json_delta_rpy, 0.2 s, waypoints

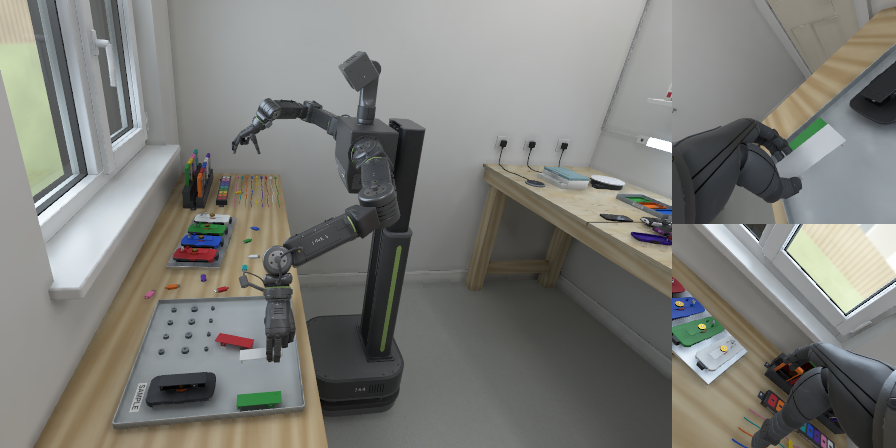R 481 -266 1083, 0 -1 -100, 100 0 0, 81, tips 13 -11 103, 20 90 104, 5 89 105, -8 34 55, -18 33 50. L 391 708 885, 0 0 -100, 3 -100 0, 27, tips 12 -19 104, 20 -58 106, 5 -59 105, -8 -34 48, -18 -34 44. Base. Camera 416 1402 1525, -18 -89 -42, -98 17 8

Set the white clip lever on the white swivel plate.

{"right": {"position": {"x": 0.2, "y": -0.1, "z": -0.1}, "rotation": {"roll": 0.1, "pitch": 0.0, "yaw": 0.0}, "grip": 0.99, "thumb": {"thumb_x": 0.0, "thumb_y": 0.0, "thumb_z": 0.2}, "middle": {"middle_x": 0.0, "middle_y": 0.2, "middle_z": 0.0}, "ring": {"ring_x": 0.0, "ring_y": 0.3, "ring_z": -0.6}, "little": {"little_x": 0.1, "little_y": 0.1, "little_z": -0.6}}, "left": {"position": {"x": 0.1, "y": 0.5, "z": 7.9}, "rotation": {"roll": -0.1, "pitch": 0.1, "yaw": 0.0}, "grip": 0.15, "thumb": {"thumb_x": 1.2, "thumb_y": -18.0, "thumb_z": -5.0}, "index": {"index_x": -1.2, "index_y": 9.3, "index_z": -2.7}, "middle": {"middle_x": -0.2, "middle_y": 7.3, "middle_z": -2.5}, "ring": {"ring_x": -0.1, "ring_y": 0.0, "ring_z": 0.0}, "little": {"little_x": 0.2, "little_y": -0.4, "little_z": -0.3}}, "base": {"forward": -0.1, "left": 0.0, "turn_left": 0.0}}
